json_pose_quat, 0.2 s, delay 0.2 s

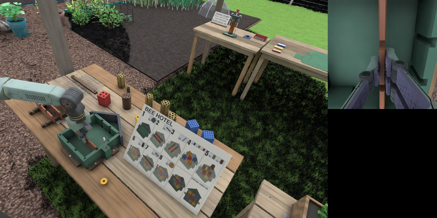R 496 -278 77, 1 0 -100, -67 74 0, 7. Base. Camera -100 -503 821, 71 -18 -68, -15 -98 10
{"arm": {"position": [0.496, -0.278, 0.077], "rotation": [0.004, -0.360, 0.933, 0.000], "gripper": 0.007}, "base": [0.000, 0.000, 0.000]}

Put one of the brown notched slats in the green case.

{"arm": {"position": [0.496, -0.278, 0.063], "rotation": [0.002, -0.360, 0.933, 0.003], "gripper": 0.000}}
